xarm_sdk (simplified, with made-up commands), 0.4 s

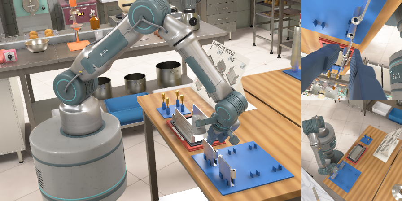R 416 -293 118, 11 61 -78, -99 17 -1, 24. Camera -304 -1357 830, 39 84 -39, 89 -45 -8
arm.set_servo_cartesian([415.5, -293.2, 118.1, -179.5, 38.7, -99.4])
arm.set_gripper_position(227)

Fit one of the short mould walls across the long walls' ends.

arm.set_servo_cartesian([417.1, -286.1, 108.3, -179.5, 38.6, -99.4])
